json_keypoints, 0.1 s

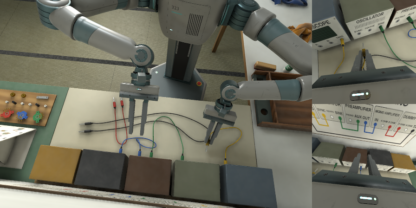R 705 -41 275, 80 15 -58, 19 -98 0, 28. L 597 256 63, 62 0 -78, 1 -100 0, 13. Camera 865 76 925, -39 -12 -91, -30 95 1
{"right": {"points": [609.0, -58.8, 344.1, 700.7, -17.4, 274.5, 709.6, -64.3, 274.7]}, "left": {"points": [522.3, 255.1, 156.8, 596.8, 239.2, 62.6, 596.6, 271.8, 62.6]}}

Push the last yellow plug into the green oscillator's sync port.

{"right": {"points": [609.2, -59.3, 344.0, 700.9, -17.7, 274.5, 709.8, -64.6, 274.6]}, "left": {"points": [540.5, 239.5, 147.4, 618.0, 242.3, 55.2, 614.6, 262.0, 55.1]}}
